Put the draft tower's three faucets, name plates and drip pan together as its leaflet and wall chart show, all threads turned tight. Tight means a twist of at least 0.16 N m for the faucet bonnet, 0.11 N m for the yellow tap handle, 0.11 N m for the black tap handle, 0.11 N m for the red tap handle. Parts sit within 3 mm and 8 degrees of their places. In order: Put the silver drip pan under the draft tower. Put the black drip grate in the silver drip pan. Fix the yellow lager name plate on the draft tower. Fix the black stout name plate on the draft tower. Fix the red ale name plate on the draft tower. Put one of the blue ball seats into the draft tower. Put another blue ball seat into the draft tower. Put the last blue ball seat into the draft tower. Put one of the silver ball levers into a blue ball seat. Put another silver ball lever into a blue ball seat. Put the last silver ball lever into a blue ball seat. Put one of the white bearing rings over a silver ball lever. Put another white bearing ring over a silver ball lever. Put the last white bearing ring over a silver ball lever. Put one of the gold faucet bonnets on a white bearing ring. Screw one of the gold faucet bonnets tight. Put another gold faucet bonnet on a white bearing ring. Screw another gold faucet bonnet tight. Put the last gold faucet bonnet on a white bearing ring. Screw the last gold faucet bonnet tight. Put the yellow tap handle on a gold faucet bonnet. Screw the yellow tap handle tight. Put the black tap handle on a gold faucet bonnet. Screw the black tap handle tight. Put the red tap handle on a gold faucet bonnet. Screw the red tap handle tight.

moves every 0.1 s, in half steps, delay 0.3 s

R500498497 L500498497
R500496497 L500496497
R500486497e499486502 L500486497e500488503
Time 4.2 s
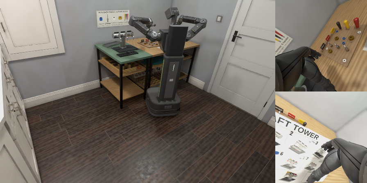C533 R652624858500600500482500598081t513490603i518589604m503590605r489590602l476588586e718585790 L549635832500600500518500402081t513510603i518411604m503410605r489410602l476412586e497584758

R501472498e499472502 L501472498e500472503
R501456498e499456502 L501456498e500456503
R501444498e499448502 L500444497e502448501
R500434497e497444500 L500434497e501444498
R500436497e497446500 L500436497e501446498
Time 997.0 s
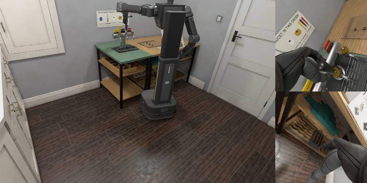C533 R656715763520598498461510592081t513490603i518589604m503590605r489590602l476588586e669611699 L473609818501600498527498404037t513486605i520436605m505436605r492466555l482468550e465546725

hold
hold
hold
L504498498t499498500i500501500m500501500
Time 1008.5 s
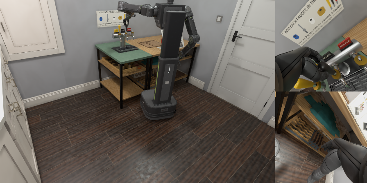C533 R657715763520598498461510592081t513490603i518589604m503590605r489590602l476588586e669611698 L474608819500600501568501427025t513480604i520442605m505443606r492467555l482468550e467545732

L500500496497614499500t501484496i499505498m500508497r500500498l500500498
L497498495500622500500t502476492i499509497m500511496
L496498497504620498500t501478493r500500497l501500498
L495498498504618498500i499511497m500512496l501500498
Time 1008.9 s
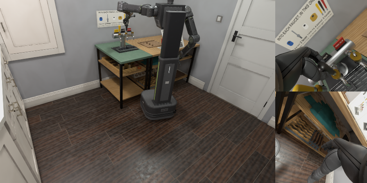C533 R657715763520598498461510592081t513490603i518589604m503590605r489590602l476588586e669611699 L475609819500600498537498407023t514479605i520443605m505444605r492467555l482467549e465546727

L498496501504620498500r500500498
L500496500504628498500t500479493r500500498l500500498
L503496501503628496500e523526569
L505496502504594495500i498510497r500500498l500500498
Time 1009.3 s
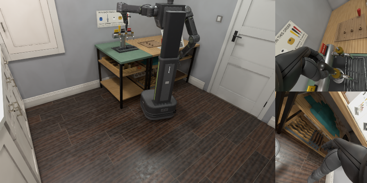C533 R657715763520598498461510592081t513490603i518589604m503590605r489590602l476588586e669611699 L474609818499600498478498403021t514478604i520444605m505444605r492467552l483467547e464547724

L507496501504552495500
hold
L505496497500506500500t499482494i499508498m500510496r500499498l500499499
Lt499485496i499507499m500509497
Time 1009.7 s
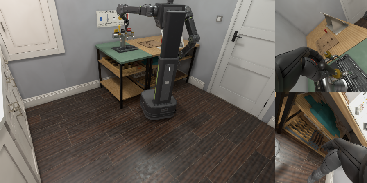C533 R656715763520598498461510592081t513490603i518589604m503590605r489590602l476588586e669611699 L473609819500600500424500436021t514478604i520444605m505445606r492467550l482467545e467551734

Ll500499499
Li499507498r499499499l500499499
Lt499492498i500504499m500505498
Lt500499500i500500499m500500499r500500501l500501501
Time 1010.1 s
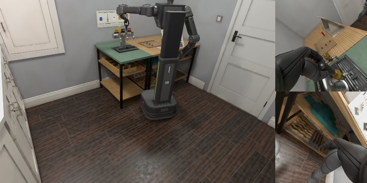C533 R656715763520598498461510592081t513490603i518589604m503590605r489590602l476588586e669611699 L474609818500600500420500440022t514478604i520443605m506444606r492466548l482466544e468552735

Lt500501500i500499500m500499500r501501501l500501501
L501498497t500501500i500498500m500498500
Lt500502500i500498500m500498500
Lt500502500i500497500m500497500
Lt499505500i500494500m500493500r500500502l500500501
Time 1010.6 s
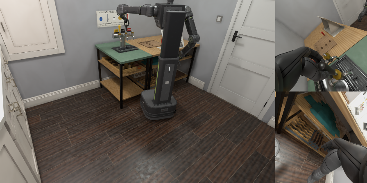C533 R656715763520598498461510592081t513490603i518589604m503590605r489590602l476588586e669611699 L474609819500600500420500439025t514480605i520443605m506443606r492466548l482467544e468552736

Li500495500r499499504l500500503
Li500497500m500497499r499500504
Lr500501503
L502498499500474500500r500501502l500500501
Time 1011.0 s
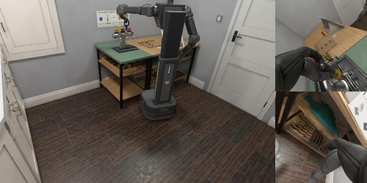C533 R656715763520598498461510592081t513490603i518589604m503590605r489590602l476588586e669611699 L474609819500600500420500439036t513485605i520437605m506436606r492466550l482467545e468552736

L501498497498430501500r500500502l500500501
Re500500500 L501498497499394503500r500499502l501501503e478472433
L502498495501380502500
L505496497504380500500l500500501
